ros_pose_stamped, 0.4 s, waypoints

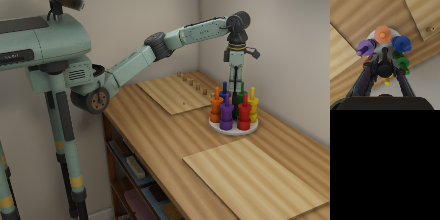R 751 -182 169, 0 0 -100, 58 81 0, 31. Base. Camera -53 -1269 747, 37 81 -45, 90 -44 -3
pose: {position: {x: 0.7512, y: -0.1821, z: 0.1687}, orientation: {x: 0.304, y: 0.953, z: 0.001, w: 0.000}}
gripper: {position: 0.0310}
base: {forward: 0.0000, left: 0.0000, turn_left: 0.000}

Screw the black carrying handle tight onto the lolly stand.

pose: {position: {x: 0.7511, y: -0.1823, z: 0.1712}, orientation: {x: 0.304, y: 0.953, z: 0.000, w: 0.001}}
gripper: {position: 0.0432}
base: {forward: 0.0000, left: -0.0001, turn_left: 0.000}
